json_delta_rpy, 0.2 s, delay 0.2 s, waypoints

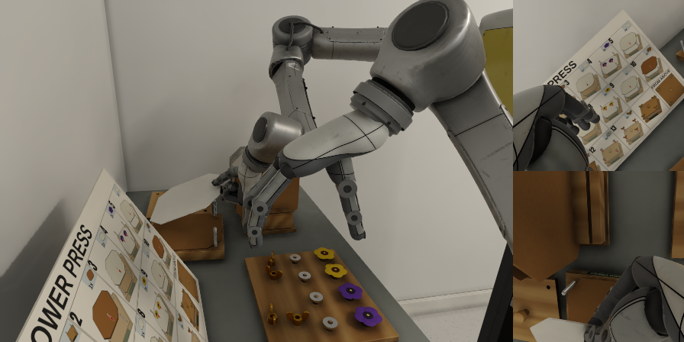R 653 -175 154, 80 -54 -27, -31 2 -95, 0, tips 17 44 134, 18 57 135, 7 48 67, -12 46 60. L 520 218 257, 0 0 -100, -100 0 0, 104, tips 9 10 133, 25 -112 135, 6 -113 135, -11 -113 131. Base. Camera 599 571 454, -5 -94 -33, -100 5 2

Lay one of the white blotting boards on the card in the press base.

{"right": {"position": {"x": 5.1, "y": -2.1, "z": -13.1}, "rotation": {"roll": -1.1, "pitch": -1.5, "yaw": 2.0}, "thumb": {"thumb_x": 0.0, "thumb_y": 5.9, "thumb_z": -2.0}, "index": {"index_x": 0.0, "index_y": -6.0, "index_z": -2.0}, "middle": {"middle_x": 0.0, "middle_y": 0.0, "middle_z": 0.4}, "ring": {"ring_x": 0.0, "ring_y": -0.2, "ring_z": 0.2}}, "left": {"position": {"x": -0.1, "y": -0.4, "z": 0.1}}}
